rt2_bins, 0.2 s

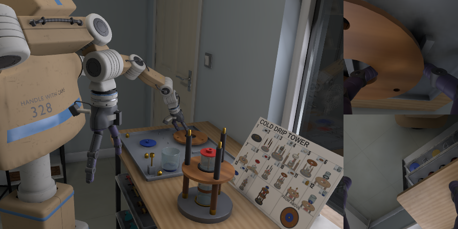R 365 -183 320, 0 0 -100, 0 100 0, 126, tips 0 -74 146, 0 74 147. L 335 776 29, 25 34 -91, -81 59 0, 57, tips 0 36 146, 0 -37 147. Base. Camera 694 -810 687, -25 91 -33, 96 27 5

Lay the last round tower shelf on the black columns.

0 128 128 128 128 128 128 0 128 128 128 128 128 128 128 128 127 128 128 128 177 128 109 122 128 156 118 128 128 128
